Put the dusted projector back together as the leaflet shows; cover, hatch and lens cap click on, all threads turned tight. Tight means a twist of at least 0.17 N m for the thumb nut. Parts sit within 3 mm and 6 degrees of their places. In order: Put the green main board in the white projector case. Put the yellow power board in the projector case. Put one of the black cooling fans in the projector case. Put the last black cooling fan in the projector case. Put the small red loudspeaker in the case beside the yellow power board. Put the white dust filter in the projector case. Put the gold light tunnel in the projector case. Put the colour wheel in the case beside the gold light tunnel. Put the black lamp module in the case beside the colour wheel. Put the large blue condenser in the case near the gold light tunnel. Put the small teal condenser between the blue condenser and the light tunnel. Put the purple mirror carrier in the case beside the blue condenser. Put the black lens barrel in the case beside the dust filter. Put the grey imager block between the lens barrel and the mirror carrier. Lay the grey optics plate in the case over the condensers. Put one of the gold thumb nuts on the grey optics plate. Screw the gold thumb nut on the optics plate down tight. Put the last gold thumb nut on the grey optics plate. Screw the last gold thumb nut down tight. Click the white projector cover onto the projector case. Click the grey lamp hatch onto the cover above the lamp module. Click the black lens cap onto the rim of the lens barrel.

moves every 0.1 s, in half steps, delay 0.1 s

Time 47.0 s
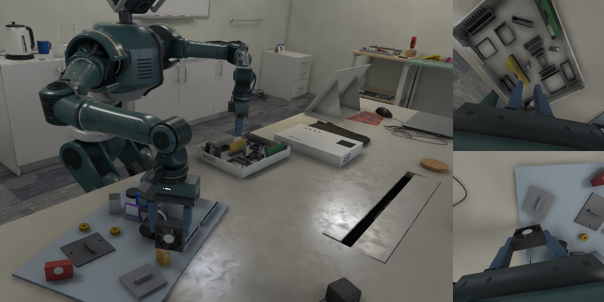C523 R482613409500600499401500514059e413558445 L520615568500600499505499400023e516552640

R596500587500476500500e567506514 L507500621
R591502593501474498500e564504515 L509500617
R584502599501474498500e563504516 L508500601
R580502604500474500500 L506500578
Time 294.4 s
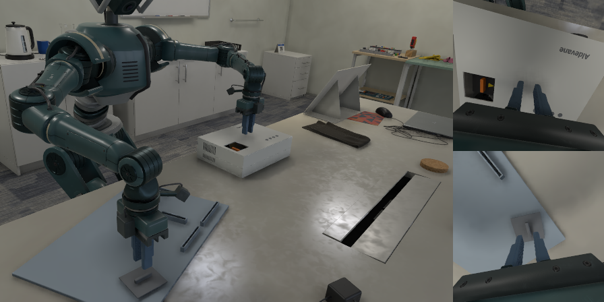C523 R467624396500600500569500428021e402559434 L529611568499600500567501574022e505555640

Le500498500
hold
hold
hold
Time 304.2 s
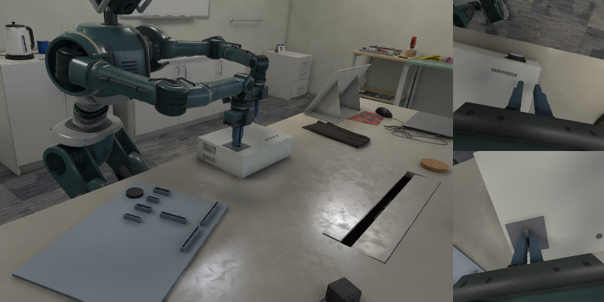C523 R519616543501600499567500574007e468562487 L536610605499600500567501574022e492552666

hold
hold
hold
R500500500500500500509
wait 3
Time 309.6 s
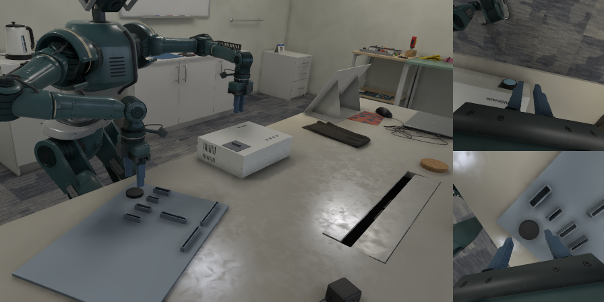C523 R443626484500600500564500423064e379558447 L522610620499600500566501575022e477552680

R499554497
R500542500
R500524500
R500508500
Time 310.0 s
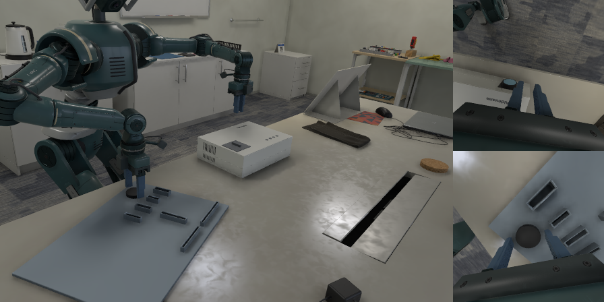C523 R443636484501600501564500423064e380561447 L522610620499600500566501575022e477552680

hold
R500498500500500500492
hold
R500500500500500500492
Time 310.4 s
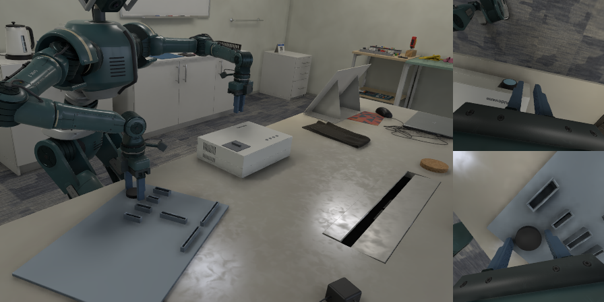C523 R443637484501600501564500423061e380561447 L522610620499600500566501575022e477552680

R500500500500500500492
R500500500500500500492
hold
hold
R500500500500500500493
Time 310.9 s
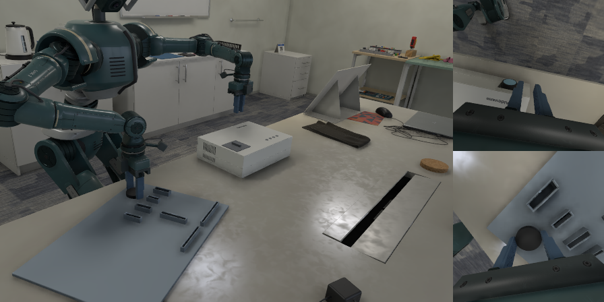C523 R443637484501600501564500423050e380561447 L522610620499600500566501575022e477552680

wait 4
R501500498
hold
hold
hold
R500466500
R496436498
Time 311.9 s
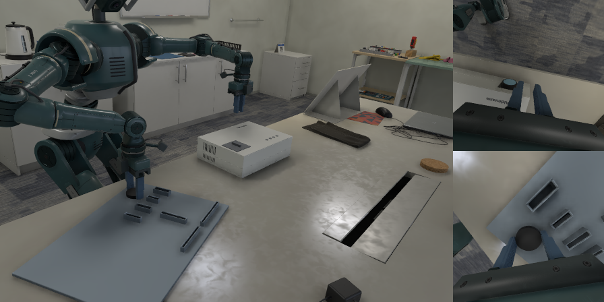C523 R443636484501600501564500423050e380561447 L522610620499600500566501575022e477552680

R479444484
R459478465
R450494457
R452496457
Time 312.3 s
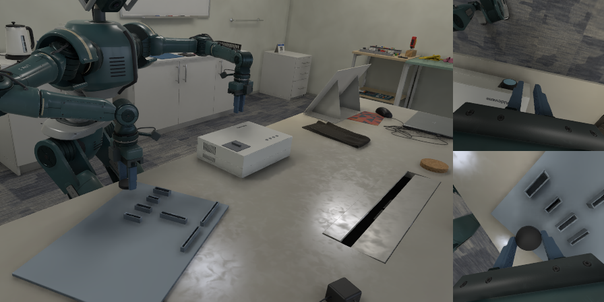C523 R438627479501600501564500423050e372556447 L522610620499600500566501575022e477552680

R468498474
hold
hold
hold
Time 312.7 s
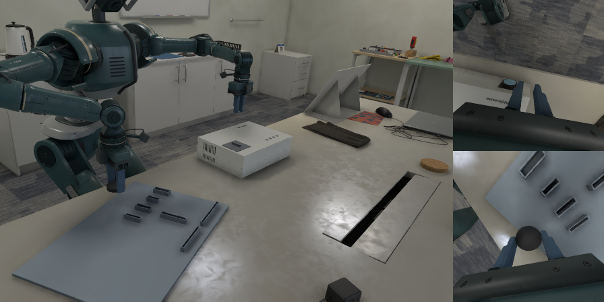C523 R432627474501600501564500423050e364552448 L522610620499600500566501575022e477552680

B501500501
B504503509
B511509523
B519515540
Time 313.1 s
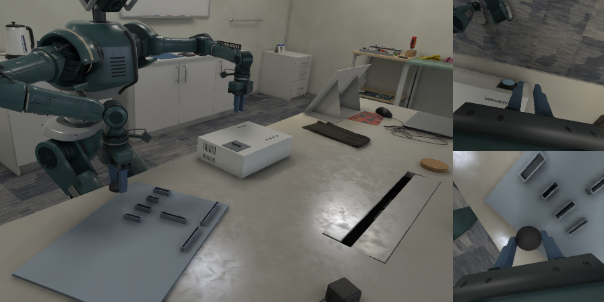C523 R435627475501600501565500424050e366552448 L522609622500600500565500576022e477552681

B526521555
B530525565
B532528570
B532528570
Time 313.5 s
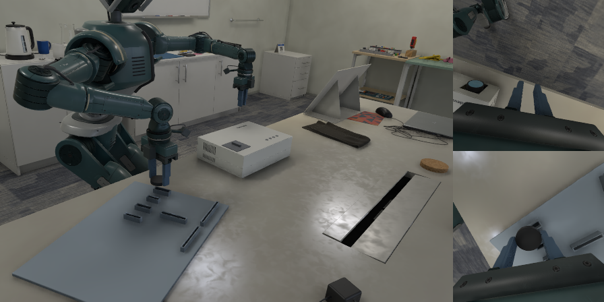C523 R465627491500600501577500436050e397552452 L527610649500600500552500586022e473552698

B530526567
B526522558
B521517546
B514511530
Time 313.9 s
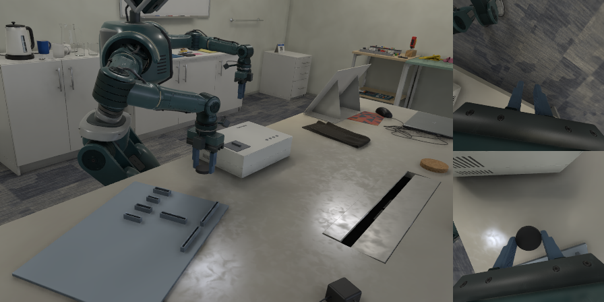C523 R495627513500600501587500451050e437552463 L527610681500600499535501594022e464552720

hold
hold
hold
L502490481501468498540 B501501501
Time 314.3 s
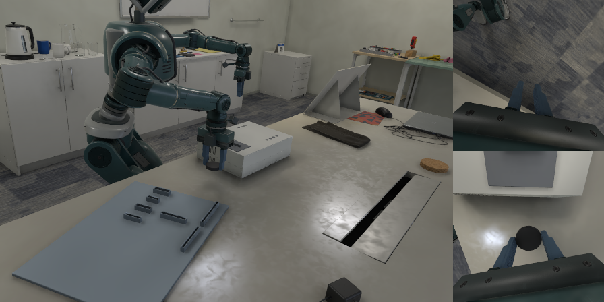C523 R500627518500600501589500454050e447552468 L526610687500600499532501595022e461552726

L505484465499436497540
L505478456499420497540
L503476455501418498534
L504476453502418496500e525488485
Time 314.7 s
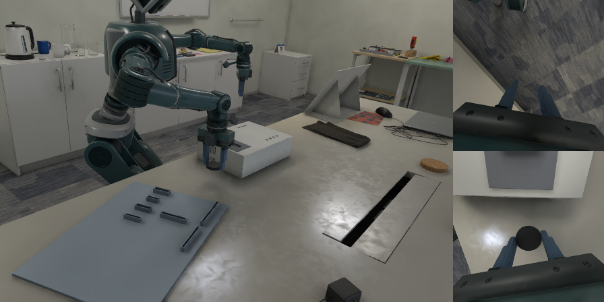C523 R500627519500600501589500454050e447552468 L527606681502600499489501599046e463552725

L505478456502420496500e526488483
L505480456501420498500e527488480
L505478456501418498500
L504478458503418499500
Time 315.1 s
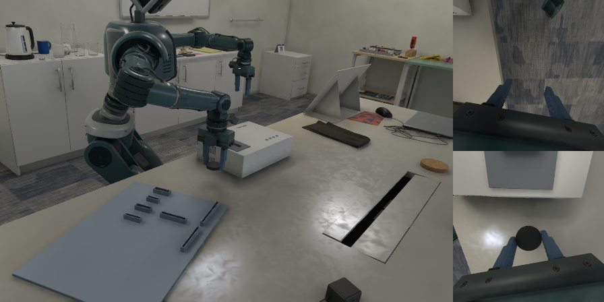C523 R500627519500600501589500454050e447552468 L528601671503600502436501577066e469550721

L504478458503420499500
L504478458503420499500
L503478455503418499500e533484467
L503478455504418500500e531482468
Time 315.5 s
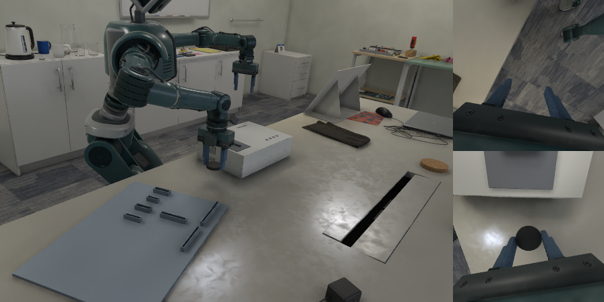C523 R500627519500600501589500454050e447552468 L529597662502600505404500529066e475548715

L502478457504420500500e533484462
L502478457504420500500e530488463
R500492500 L501478456502418501500e529486463
R501448503 L502476454502418501500
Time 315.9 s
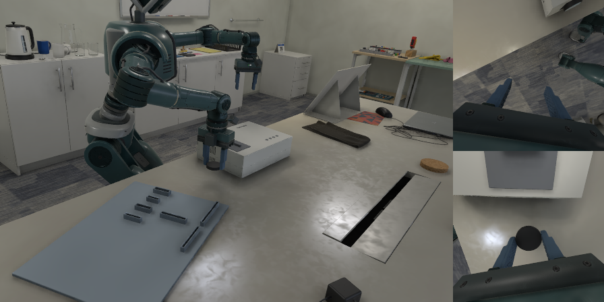C523 R500627519500600501589500454050e447552468 L529592653498600509404500472066e482545708

R506404511503502504500 L502476454504420502500
R517400539516512512500 L502478454504420502500
R526424563530522521500 L502480457501424503500
R520456551525518516500 L504488473499452502500
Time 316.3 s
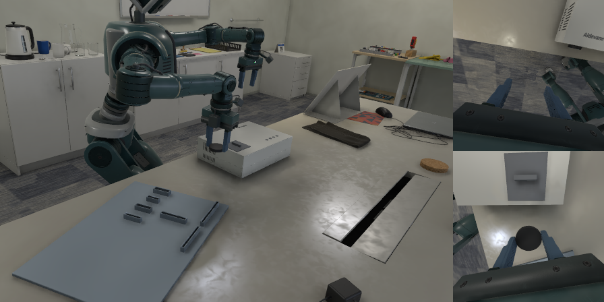C523 R503610524495600509586508450050e448551468 L529587643492599508435501424066e488542700

R510484522512506508500 L501496489500482500500
R500498504
L500500500
hold
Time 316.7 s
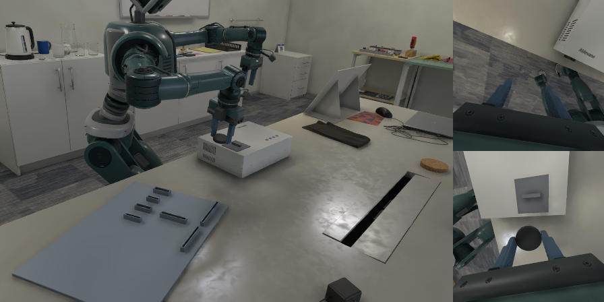C523 R504606529490598517583518446050e453552469 L530586641491599506447500415066e489541697

hold
hold
R501502498
hold
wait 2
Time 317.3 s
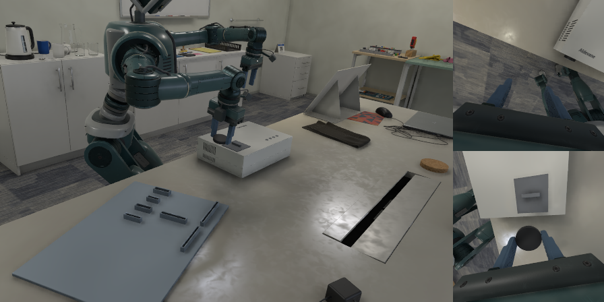C523 R504606529490598517583518446050e453552469 L530586641491599506447500415066e489541697

R520486547522516515500 L500490482502468501500e507490486
R541470596544532529500 L502482463501436503500e514482471
R554460620554538536500 L503478451501420503500
R554458616555538534500 L504478453500420504500
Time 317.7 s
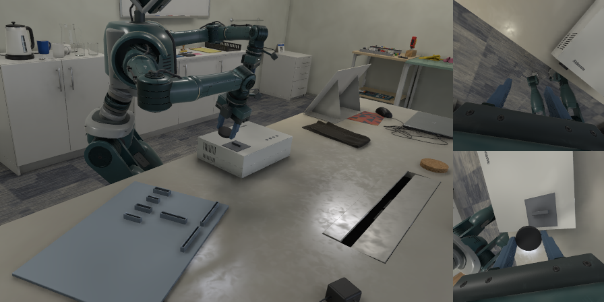C523 R510603541481591538570539441050e460555471 L530584636488599504473500404066e490539695

R554456616555540534500 L502476453499420502500
R557454615556540535500 L503478451499418502500
R559454614556540535500e545530530 L505478452498420504500e507482477
R560454612555540534500 L504478453498420504500
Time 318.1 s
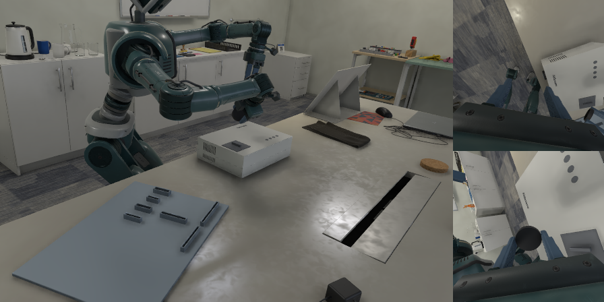C523 R521593565477563574539576448050e473561478 L531579626486599496531500405066e493537689

R561454610554540536500 L505478452498420504500
R558458607553538534500 L505478452496418503500
R543474597539528525500 L507476452497418501500
R524490586523518513500 L506476454497420501500e500474482
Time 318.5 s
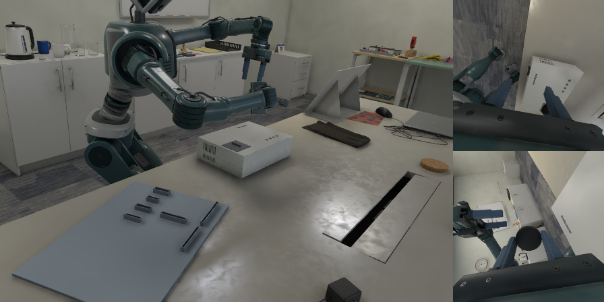C523 R533585588488526596506596474050e481570485 L532575616489599487578500437066e494534684

R509500570511508505500 L507478452497420501500
R500506553504502502504 L508478455497420501500
R497506530 L507482461497432501500
L505486469497448501500
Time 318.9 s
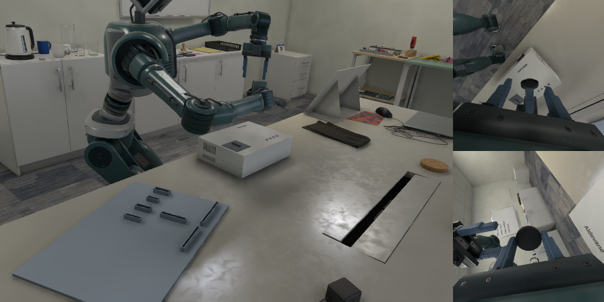C523 R534585602492519598501598481050e486575492 L533570607498598481599500489066e494529680

L503492484498470499500
hold
hold
hold
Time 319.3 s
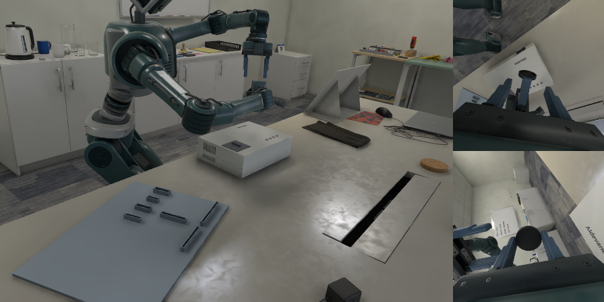C523 R534585602492519598501598481050e487575493 L534569604502598480600500507066e494527678

hold
hold
L498522490502498501500
L495542482
L496556480502498501500
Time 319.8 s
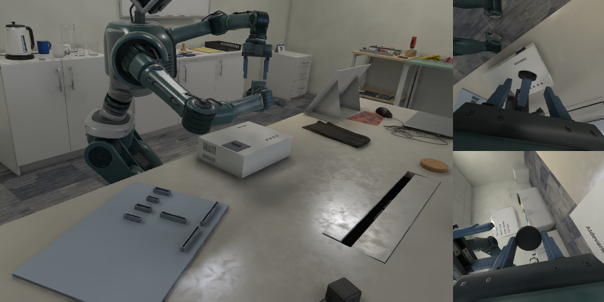C523 R534585602492519598502598481050e487575493 L534571602502598481600500508066e494527678

R502500501 L498558486e507518494
L499560488
R500500500 L501554489
L501534494
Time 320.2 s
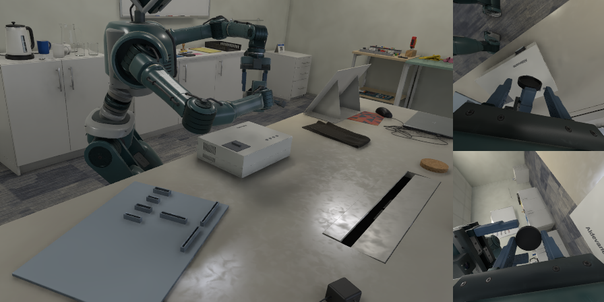C523 R534585602492519598502598481050e487575493 L533583599502598481600500509066e496532676

L501512498
hold
L500500500500500500460
L500500500500500500460
L500500500500500500460
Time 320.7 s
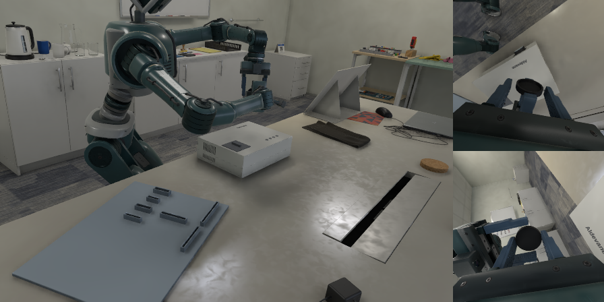C523 R534585602492519598501598481050e487575493 L534586599502598481600500509066e496534676

L500500500500500500460
L498500499500500500460
L498500499500500500490
L498500499499500502490
L500500500499500502490
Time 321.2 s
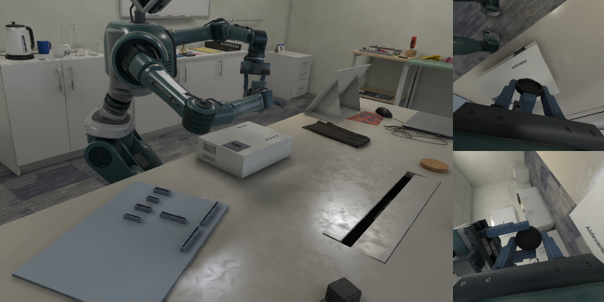C523 R534585602492519598502598481050e487575493 L534586599502598481600500509050e496534676

hold
L498500499500500500500
hold
hold
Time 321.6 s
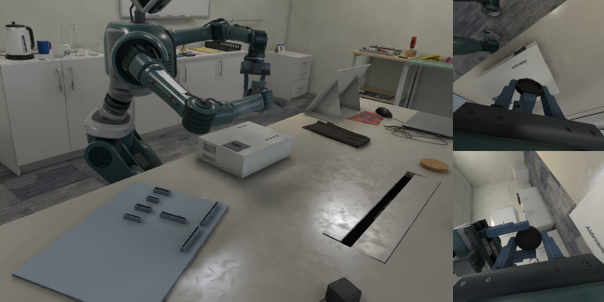C523 R534585602492519598501598481050e487575493 L534586599502598481600500509050e496534676

hold
R502500501500502500514
hold
hold
hold
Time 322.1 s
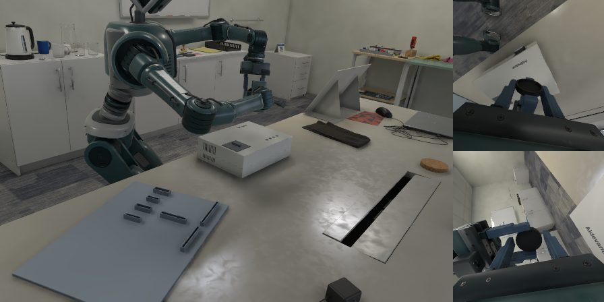C523 R534585602493519598501598481063e487575493 L533586599501598481600500509050e496534676

R500496476
R504486431
R520492406486508502500 L496504503502516501500
R542516409459520503500 L489514506504546500500
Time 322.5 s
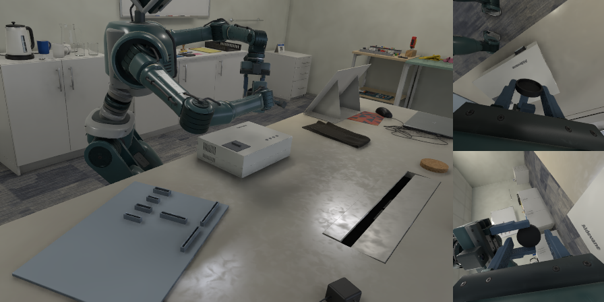C523 R535584596493519598501598481064e484574490 L533586599501598481600500509050e496534676

R559534422439530507460 L482524509505568498500
R564540424433534511460 L480528510505576498500
R563542426433536515460 L480526510505578498500e503512495
R560544433435536520460 L481526509505578498500
